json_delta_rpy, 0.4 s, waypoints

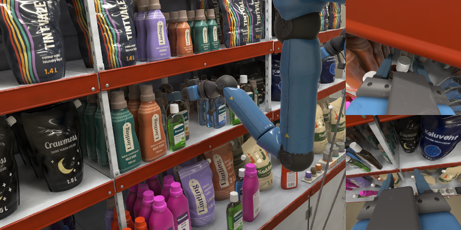R 546 -209 569, 72 35 -60, 44 -90 0, 57. L 503 429 541, 79 58 -21, 59 -81 0, 58. Base. Camera -627 782 810, 92 -27 -28, -31 -95 -8

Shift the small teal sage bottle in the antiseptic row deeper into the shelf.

{"right": {"position": {"x": -0.5, "y": -0.1, "z": 0.0}, "rotation": {"roll": 0.0, "pitch": 0.1, "yaw": 0.0}}, "left": {"position": {"x": -25.4, "y": -19.3, "z": 1.1}}, "base": {"forward": 0.6, "left": -0.4, "turn_left": 0.0}}
